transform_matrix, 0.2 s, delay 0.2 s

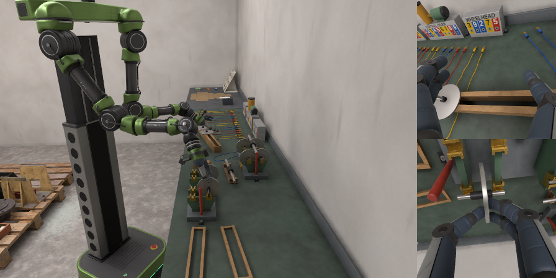R 715 -88 1021, 28 21 -94, -51 86 4, 0, tips 0 -9 144, 12 8 146, -12 8 146. L 368 608 1021, 49 77 -42, 68 -64 -38, 112, tips 0 65 145, 12 -64 146, -12 -64 147. Base. Camera 1254 -1023 1600, -46 82 -35, 87 49 -2
right matrix: -0.816 -0.506 0.279 0.715 -0.462 0.861 0.212 -0.088 -0.347 0.044 -0.937 1.021; gripper: 0.000; thumb: 0.000 -0.009 0.144; index: 0.012 0.008 0.146; middle: -0.012 0.008 0.146
left matrix: 0.552 0.675 0.489 0.368 0.097 -0.635 0.766 0.608 0.828 -0.375 -0.416 1.021; gripper: 0.112; thumb: 0.000 0.065 0.145; index: 0.012 -0.064 0.146; middle: -0.012 -0.064 0.147
base: 0.000 0.000 0.000

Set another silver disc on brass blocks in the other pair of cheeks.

right matrix: -0.816 -0.506 0.279 0.714 -0.462 0.861 0.211 -0.088 -0.347 0.043 -0.937 1.023; thumb: 0.000 0.017 0.130; index: 0.012 -0.014 0.134; middle: -0.012 -0.013 0.135
left matrix: 0.204 0.971 0.123 0.278 0.746 -0.235 0.623 0.702 0.634 -0.035 -0.773 1.000; thumb: 0.000 0.064 0.145
base: 0.000 0.000 -0.001
